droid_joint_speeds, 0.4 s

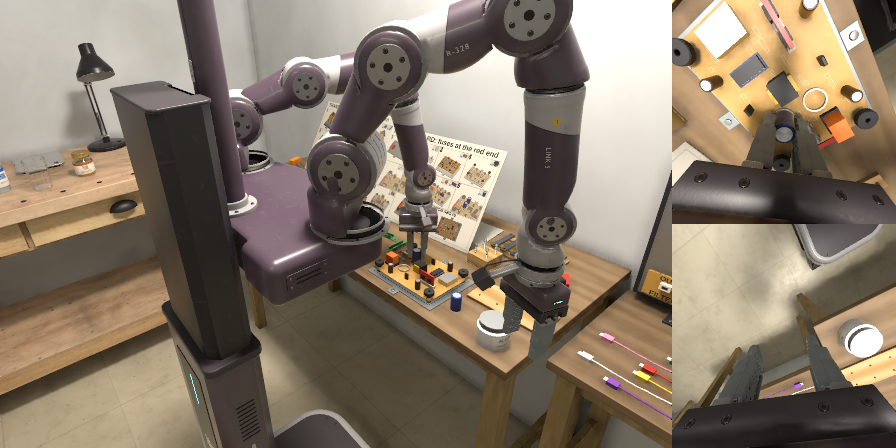R joints 53 26 33 114 0 7 -34, 237 -421 156, 0 0 -100, 31 95 0, 53. L joints -28 67 4 94 2 15 71, 423 -4 52, -1 0 -100, -71 71 0, 23. Torso joints 806. Base. Camera -324 -693 678, 51 72 -47, 80 -60 -5

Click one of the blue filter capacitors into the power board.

[-0.24, 0.01, 0.06, 0.06, -0.05, -0.12, -0.02, 0.47, 0.00, -0.01, 0.00, 0.01, -0.02, 0.01, 0.02, 0.64, 0.001, 0.000, 0.000, 0.000]
